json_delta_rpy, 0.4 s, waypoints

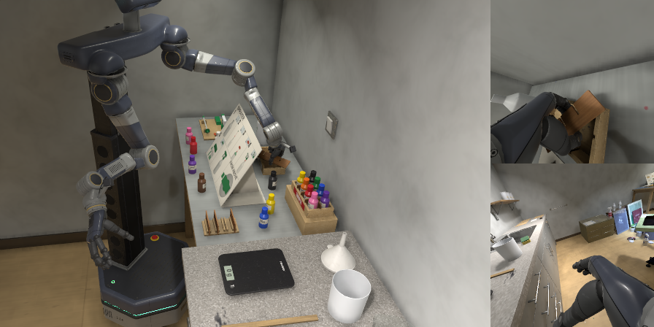R 358 -560 141, 76 7 -64, 9 -100 0, 96, tips 15 -12 123, 21 106 124, 4 106 125, -13 107 122, -28 104 102. L 540 300 43, -25 -1 -97, -16 -99 5, 27, tips 15 -27 123, 23 -68 124, 6 -69 124, -10 -40 60, -21 -40 54. Base. Camera 1037 -1272 1067, -32 78 -54, 91 41 6

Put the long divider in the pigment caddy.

{"right": {"position": {"x": -0.1, "y": 0.1, "z": 0.1}, "thumb": {"thumb_x": -0.1, "thumb_y": 0.1, "thumb_z": 0.0}}, "left": {"position": {"x": -5.3, "y": 2.6, "z": 4.0}, "rotation": {"roll": 0.0, "pitch": 0.1, "yaw": 3.8}, "grip": 0.21, "thumb": {"thumb_x": 0.1, "thumb_y": -4.0, "thumb_z": -1.0}, "index": {"index_x": 0.0, "index_y": 3.9, "index_z": 0.0}, "middle": {"middle_x": 0.0, "middle_y": 3.1, "middle_z": 0.0}, "ring": {"ring_x": 0.0, "ring_y": -1.0, "ring_z": -2.0}, "little": {"little_x": 0.0, "little_y": -1.0, "little_z": -2.0}}, "base": {"forward": 0.1, "left": 0.0, "turn_left": 0.0}}
